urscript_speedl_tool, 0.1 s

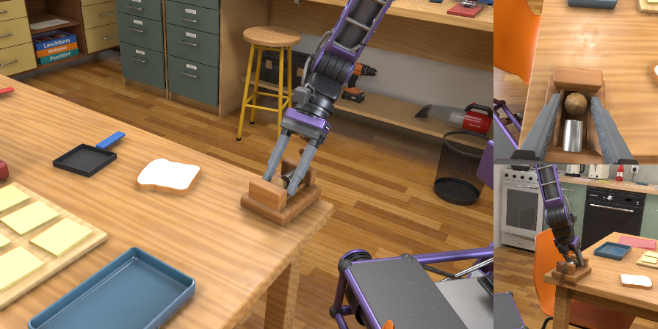R 82 460 716, -38 78 -49, -79 0 61, 44. Camera 1258, 2 51 86, 100 -5 0

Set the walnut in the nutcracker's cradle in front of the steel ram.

speedl(in_tool([0.022, 0.000, -0.100, 0.00, 0.02, 0.06]), a=5)
rq_move(116)
